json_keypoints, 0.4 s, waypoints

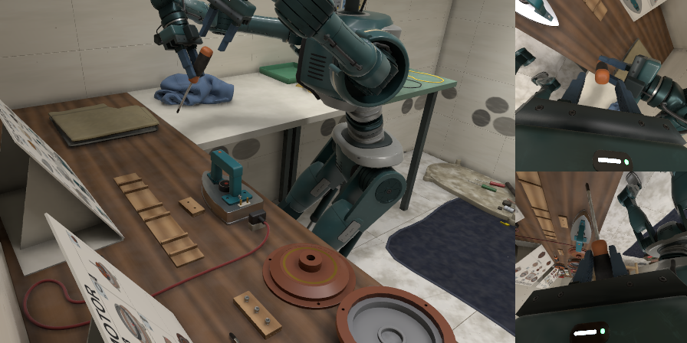R 453 40 257, -33 44 -83, -60 -78 -17, 29. L 407 61 348, 43 -14 -89, 68 -60 42, 55. Base. Camera 494 1134 558, -17 -86 -48, -98 17 4
{"right": {"points": [493.1, -12.7, 357.1, 468.0, 59.3, 261.2, 438.3, 21.1, 252.9]}, "left": {"points": [355.4, 77.9, 455.2, 432.8, 38.8, 364.2, 382.1, 83.8, 332.5]}, "base": [0.0, 0.0, 0.000]}

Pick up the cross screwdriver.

{"right": {"points": [493.3, -13.0, 357.1, 461.5, 50.5, 259.4, 445.1, 29.4, 254.8]}, "left": {"points": [380.6, 63.8, 404.5, 458.0, 24.6, 313.6, 407.4, 69.6, 281.8]}, "base": [0.0, 0.2, 0.000]}
